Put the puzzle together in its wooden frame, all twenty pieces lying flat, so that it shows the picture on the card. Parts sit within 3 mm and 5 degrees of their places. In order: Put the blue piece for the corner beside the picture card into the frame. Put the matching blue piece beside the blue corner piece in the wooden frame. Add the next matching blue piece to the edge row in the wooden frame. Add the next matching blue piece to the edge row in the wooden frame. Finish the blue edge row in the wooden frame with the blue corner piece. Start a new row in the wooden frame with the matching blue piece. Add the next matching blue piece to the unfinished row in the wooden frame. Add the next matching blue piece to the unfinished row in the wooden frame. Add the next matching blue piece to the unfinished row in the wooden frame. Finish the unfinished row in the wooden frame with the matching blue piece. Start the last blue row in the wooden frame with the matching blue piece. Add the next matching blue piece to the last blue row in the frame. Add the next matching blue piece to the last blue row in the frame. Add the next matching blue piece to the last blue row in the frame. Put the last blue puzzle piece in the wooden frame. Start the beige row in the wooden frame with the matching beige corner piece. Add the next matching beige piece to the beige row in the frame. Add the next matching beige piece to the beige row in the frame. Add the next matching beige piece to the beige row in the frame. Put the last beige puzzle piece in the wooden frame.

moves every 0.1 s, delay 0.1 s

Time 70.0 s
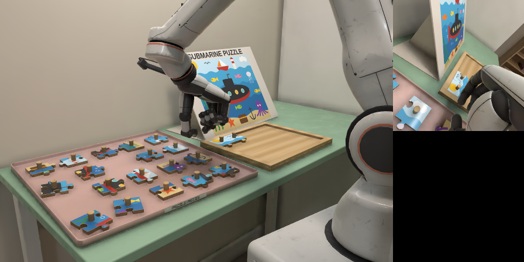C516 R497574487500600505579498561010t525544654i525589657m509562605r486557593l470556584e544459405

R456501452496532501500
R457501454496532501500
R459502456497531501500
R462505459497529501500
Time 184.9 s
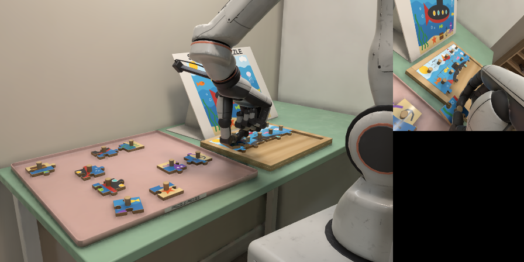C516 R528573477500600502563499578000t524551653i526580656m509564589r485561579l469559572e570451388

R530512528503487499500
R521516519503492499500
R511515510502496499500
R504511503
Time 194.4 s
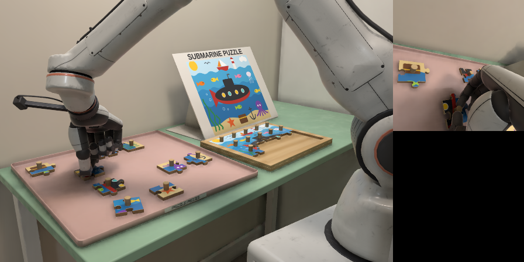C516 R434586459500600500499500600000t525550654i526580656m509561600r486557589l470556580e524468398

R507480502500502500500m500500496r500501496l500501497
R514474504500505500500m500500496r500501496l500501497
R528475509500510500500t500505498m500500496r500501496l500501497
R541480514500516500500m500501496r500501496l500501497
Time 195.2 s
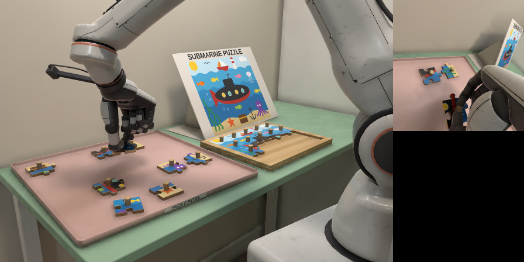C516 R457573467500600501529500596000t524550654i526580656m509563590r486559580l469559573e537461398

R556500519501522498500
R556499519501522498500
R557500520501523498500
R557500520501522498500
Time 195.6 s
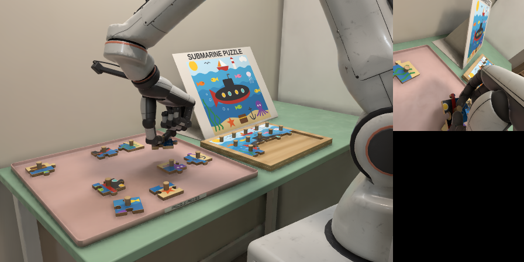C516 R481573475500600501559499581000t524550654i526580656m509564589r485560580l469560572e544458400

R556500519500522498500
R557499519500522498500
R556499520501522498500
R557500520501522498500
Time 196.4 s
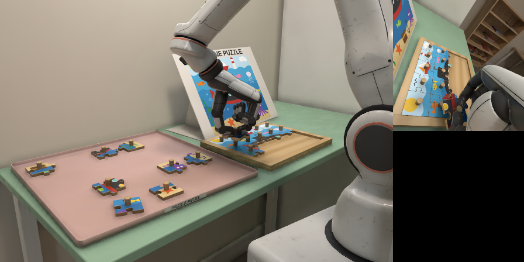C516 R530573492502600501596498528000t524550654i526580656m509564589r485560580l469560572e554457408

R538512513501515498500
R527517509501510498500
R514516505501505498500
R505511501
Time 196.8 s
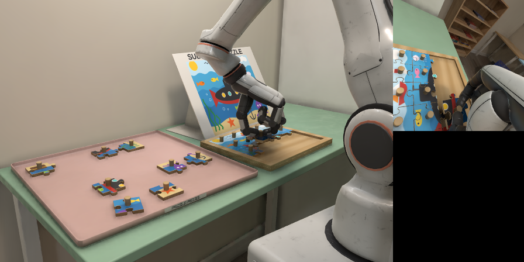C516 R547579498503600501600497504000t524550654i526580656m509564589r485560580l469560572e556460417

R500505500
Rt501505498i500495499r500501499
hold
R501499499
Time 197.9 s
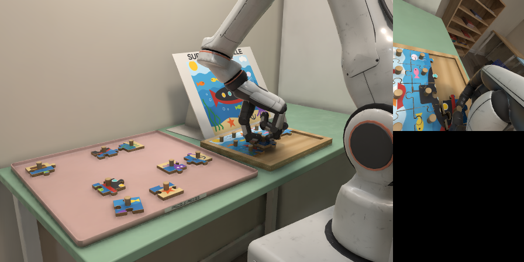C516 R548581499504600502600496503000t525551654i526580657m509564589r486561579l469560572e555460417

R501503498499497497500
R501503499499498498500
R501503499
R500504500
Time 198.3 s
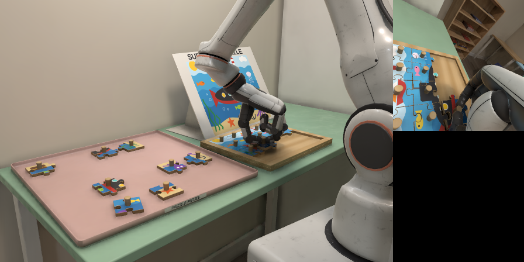C516 R548582498508600500599492506000t525551654i526580657m509564589r486561579l469560572e554461418

R500504499
R501504499
R501503499
hold
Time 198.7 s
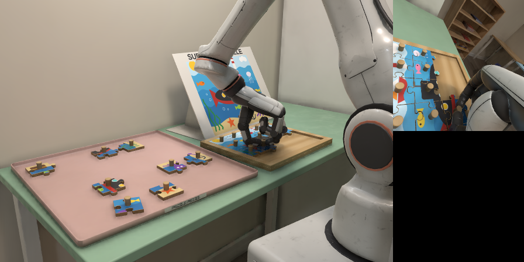C516 R548584498508600500599492506000t525551654i526580657m509564589r486561579l469560572e553461419

hold
R500500500t501502500i501497499
R500499500t500499500i500499500
R501498500i500501500
R501498500t500499500i500502500
R501498500t500498500i500502500
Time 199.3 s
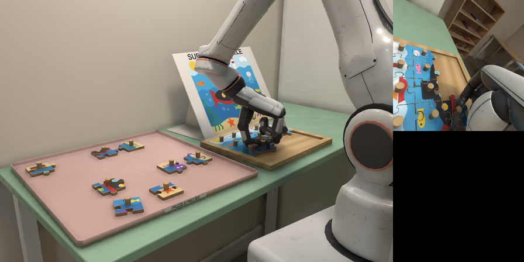C516 R548584498508600500599492506003t525549654i526581657m509564589r486561579l469560572e553461419

R500496500t500497500i500503500
R500492499t500496500i499506499m500499506r500498505l501498505
R499488498i499505499m500499508l500498504
R492484494500501501500t500500501m500500508r500498509l501497508
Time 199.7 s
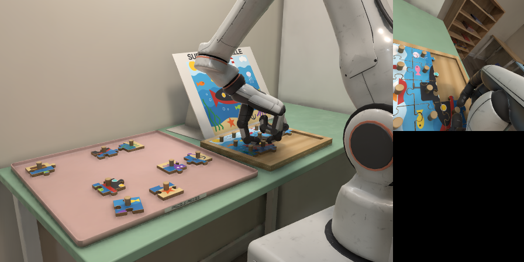C516 R548581498508600500599492507009t525545654i525587656m509563595r486559583l469558576e554461418

R482480488500502501500t500499501i500502500m500500508r500498507l500499505
R469482480500504500500m500500503r500500505l500500504
R459488474500505501500m499500503r500500503l501500502
R451494471500506501500m499500503r500500503l501500502
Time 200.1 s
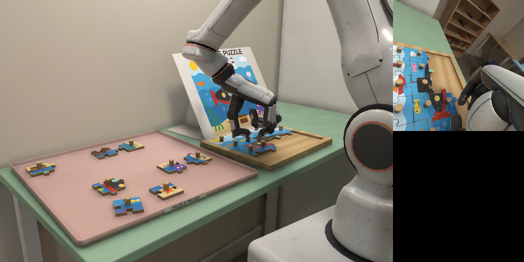C516 R538575492507600501600493502010t525544655i525589657m509563601r486558590l469557581e553459414

R449498468500506501500m500500503l501500502
R448501468499506502500m500500502r500499502l500500502
R448500468499506502500m500499502
R448500468499506502500l501499501
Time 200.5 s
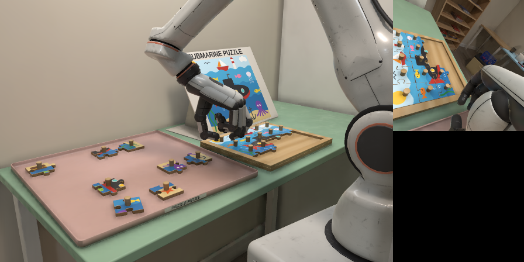C516 R515574479506600501600494493011t525544655i525590657m509562604r486557594l469556584e545461413

R448500468499506503500m500500501
R449500468499506503500
R448500468499506503500
R449500468499506503500
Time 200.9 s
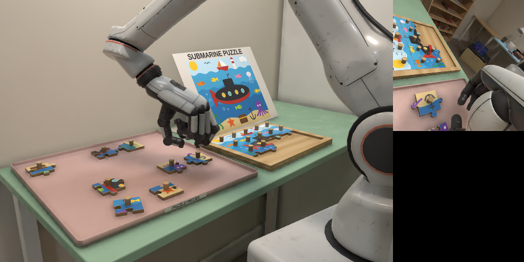C516 R489574463504600501598496483010t525544655i525590657m509562605r486557594l470555584e531468411

R450500468500506503500
R449500469500506503500
R449500469499506503500
R452502470499506502500
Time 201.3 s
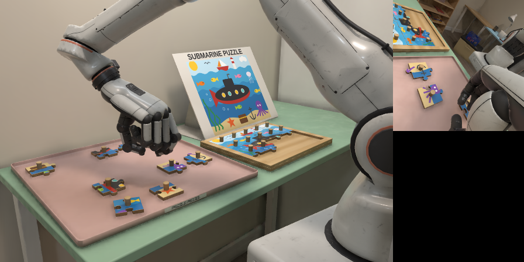C516 R469574451503600501597498475010t525544655i525590657m509562605r486557594l470555584e522474410

R455505472499505503500
R464510478499504503500
R475514485499503502500
R486514492500502502500
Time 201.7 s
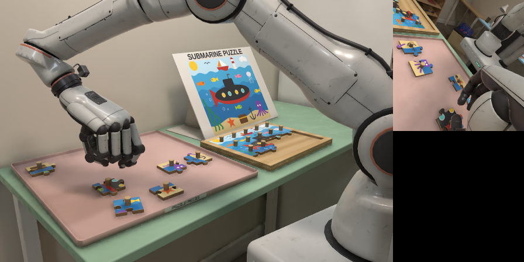C516 R450578440502600500594499467010t525544655i525590657m509562605r486557594l470555584e509487408

R495510497
R500505499
hold
hold
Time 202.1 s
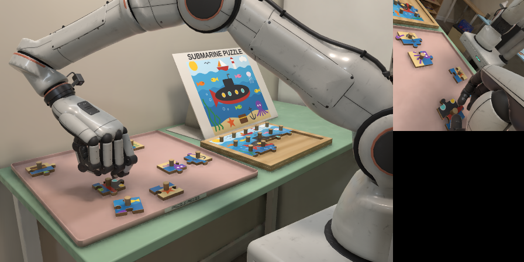C516 R449581439500600501594500466010t525544655i525590657m509562605r486557594l470555584e508488408

hold
hold
R502501500
R503503500
R503504499499499501500
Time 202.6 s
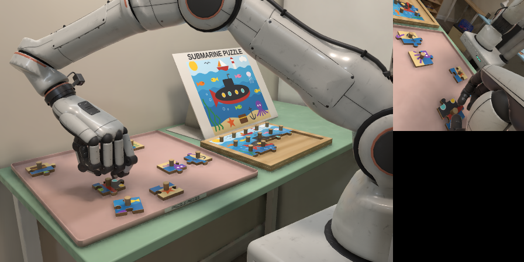C516 R449581439500600501594500467010t525544655i525590657m509562605r486557594l470555584e508488408

R503504499
R503503500
R502503500
R501504500
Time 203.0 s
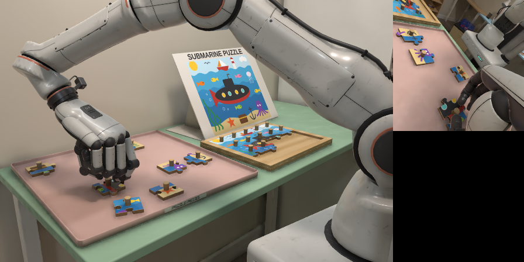C516 R449584439499600500595501467010t525544655i525590657m509562605r486557594l470555584e508487408

R501504500
R501504499
R501503499
R501503500
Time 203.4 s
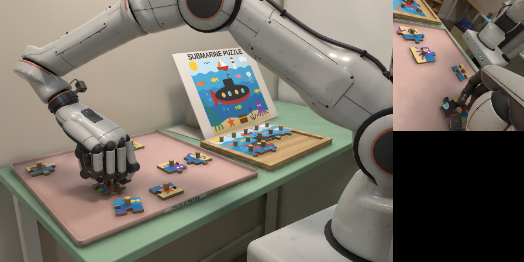C516 R449586439499600500594501467010t525544655i525590657m509562605r486557594l470555584e508488409

R501502500
R501502500
R501499500
R501498500
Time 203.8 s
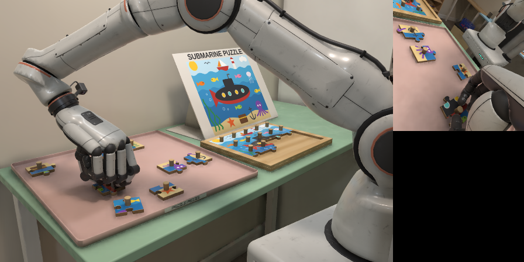C516 R449587439499600500594501467010t525544655i525589656m509562605r486557594l470555584e508488409

Ri499500501
hold
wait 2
R501499499500500499500
R501498499t500503500i500497500
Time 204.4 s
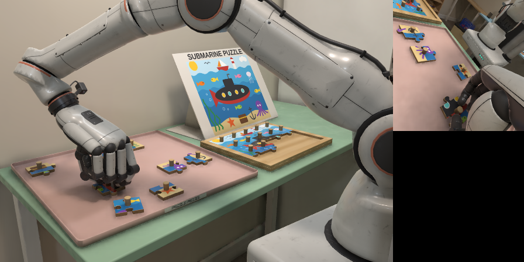C516 R449586439500600500595500467010t525544655i525589657m509562605r486557594l470555584e507489409

Rt500505500i501494500
hold
Rt500503500i501494500
Rt500502500i501494500
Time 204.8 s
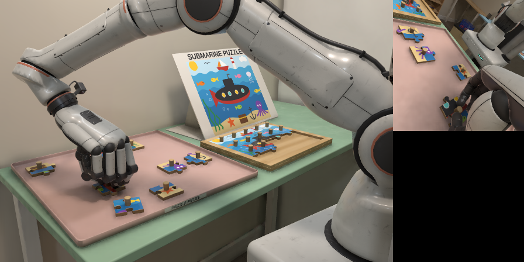C516 R449586439500600500595500467002t525549655i526583657m509562605r486557594l470555584e507489409

Rt500503500i501494500
Rt500499499i500499499
Rt500502498i500498497m500500498r500501498l500500499
Rt500504497i500496496m500499495r500500496l500500496
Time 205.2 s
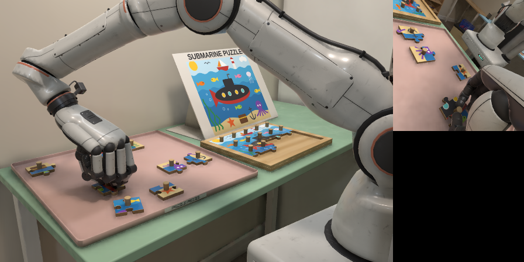C516 R449586439500600500595500467001t525549655i526581657m509562605r486557594l470555584e507489409

Rt501505498i501495498r500500496l501501496
Rt501506498m500500495r500500496l501501496
R501494499m500500495r500500496l501501496
R502488500i500495498m500500496r500501496
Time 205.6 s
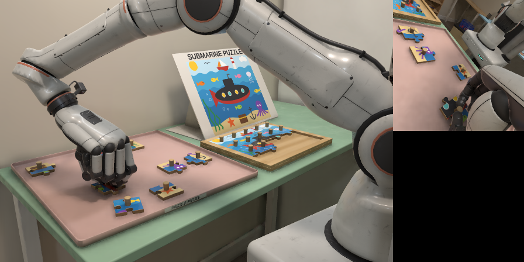C516 R449585439500600500594500467000t525550654i527580656m509561598r486557588l470557579e507489409

R507479504500498500500i500494498m500500496r500501496l500501497
R514473508500494500500m500500496r500501496l500501497
R528474517501489500500m500500496r499501496l500501497
R541481525501484500500m500501496r499501497l500501497
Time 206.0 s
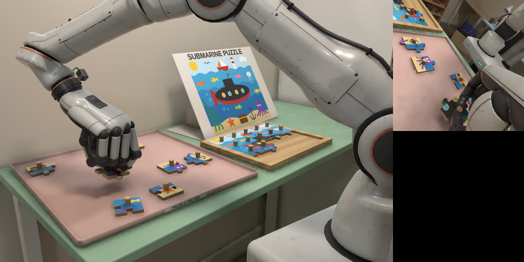C516 R453577441500600500596500473000t525550654i526579657m509561593r486558583l470558575e511484408

R550489531501480500500
R553495533501478499500i501495497m500502498r500502498l500501499
R554498533501478498500
R555499534501478498500
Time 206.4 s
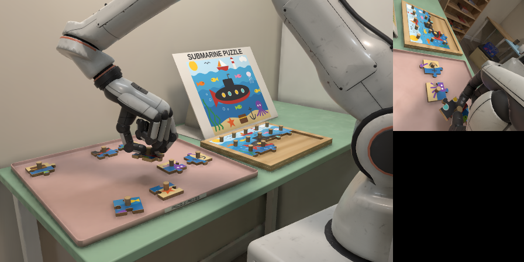C516 R477573457499600500600501508000t525550654i526579657m509564589r486560580l469559573e530467405

R556499535502478498500r499502499
R556499535502478498500
R555498534502478498500
R555499534502478499500
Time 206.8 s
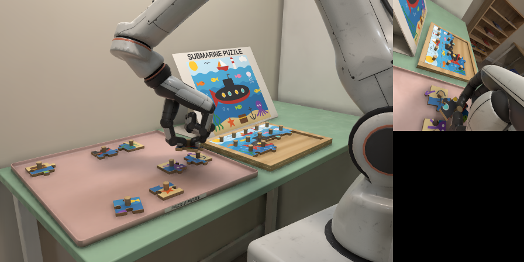C516 R498573470499600500593501536000t525550654i526579656m509564589r485561579l469560572e542459403

R555499534502478499500
R555499534503478498500
R554498534503479498500
R554499534503479499500
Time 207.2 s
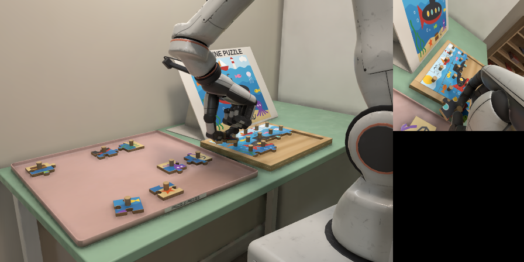C516 R524573487500600501573499568000t525550654i526579656m509564589r485561579l469560572e563452396

R554499534503478499500
R554499533503478499500
R552501532503480499500
R547505529503482498500
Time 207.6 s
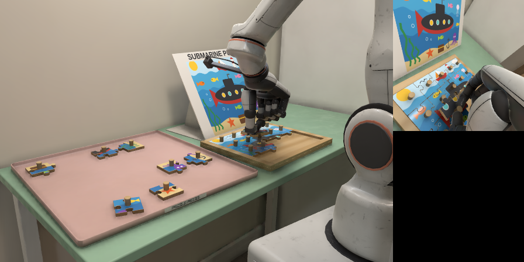C516 R544573500499600502550499587000t525550654i526579656m509564589r485561579l469560572e571451392

R538511523503485498500
R526516516503490499500
R514515508502495499500
R505511503
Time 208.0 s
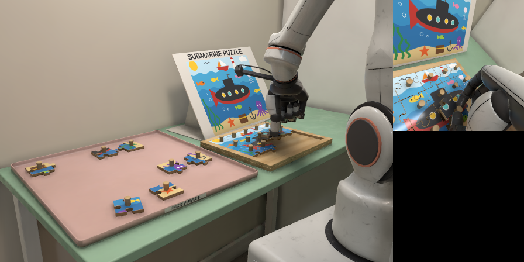C516 R559580508500600503531498595000t525550654i526579656m509564589r485561579l469560572e572451396

hold
R500501500
hold
hold
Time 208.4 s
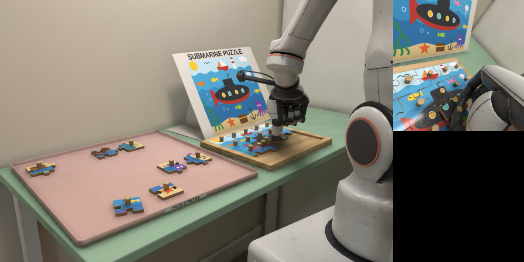C516 R559581509500600504531496595000t525550654i526579656m509564589r485561579l469560572e572451397

R500500499501502502500
R500502499503505504500
R500503499503506504500
R500504499
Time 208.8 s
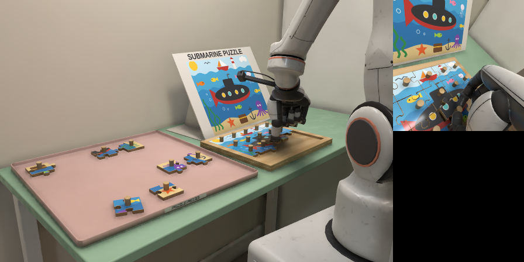C516 R559582509496600507537495593000t525550654i526579656m509564589r485561579l469560572e572451397

R500504500
R500504500
R500504500
R500504500
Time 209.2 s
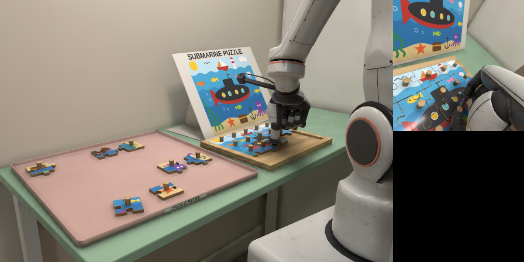C516 R559584509496600507538495593000t525550654i526579656m509564589r485561579l469560572e572452398

R500503500
hold
hold
R500499499t501504499i501496498
R500498499t500501500i500499500
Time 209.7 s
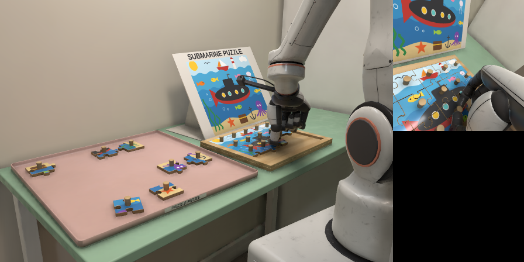C516 R559585509496600507538495593000t525550654i526579656m509564589r485561579l469560572e571452399

R500498500t500499500i500501500
R500498500t500499500
R500497500t500498499i500502499
R500496500t500497500
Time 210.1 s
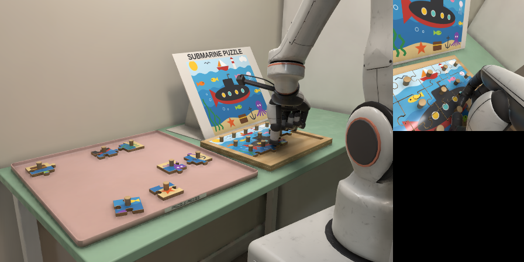C516 R558584509496600507538495593002t525549654i526581657m509564589r485561579l469560572e572452399

R500493499t500495501i499506500m500499502r500499502l500499502
R498489499t500496500i499506500m500499508r500500505l500500504
R491484498t500499500m500499508r500499506l500498505
R480480497499500500500i500502500m500500509r501495506l502497508
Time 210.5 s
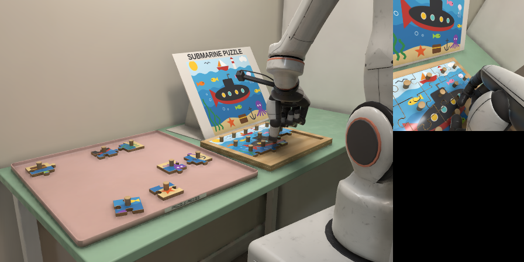C516 R557580509496600507538495593010t524544654i525587656m509562596r485560584l468559577e572451395

R466483495i500502500m500499507r501496506l502497505
R453488494499499500500i500501500m500499505r500499507l501498504
R446495492m500500503l500500503
R441498492498499499500m500501502
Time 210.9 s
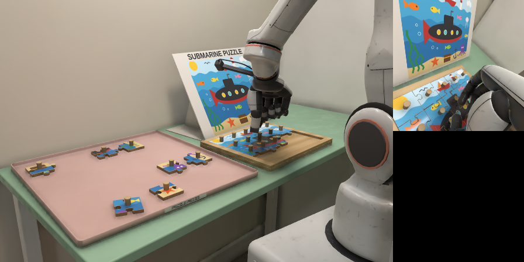C516 R541574507496600507537495593009t524545654i525589656m509561603r486557592l470555583e571451393

R441500492
R441500492498499500500m500500501
R441500492
R441500492499498501500
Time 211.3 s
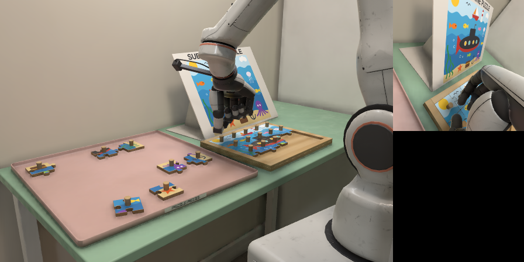C516 R516574503498600505537496593009t524545654i525589656m509562605r486557593l469556584e563453399

R441501492498498501500
R443500493
R441500493499499500500
R441499492499499500500
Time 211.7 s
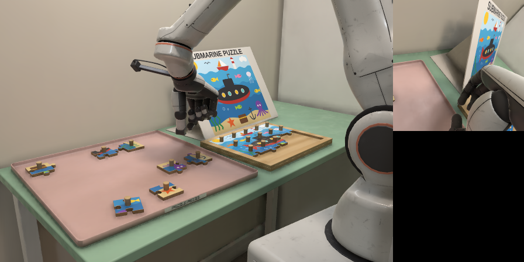C516 R490574500499600504536497593009t524545654i525589656m509562605r486557593l469556584e551457405

R442500492
R442499492499499501500
R442499492498498501500
R442499492
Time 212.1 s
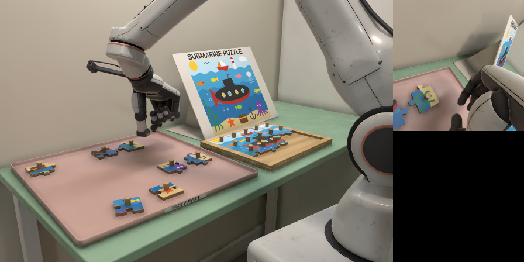C516 R460574496500600502534498594009t524545654i525589656m509562605r486557593l469556584e532467410

R445502492499499500500
R449505493
R460509495500499501500
R471512497
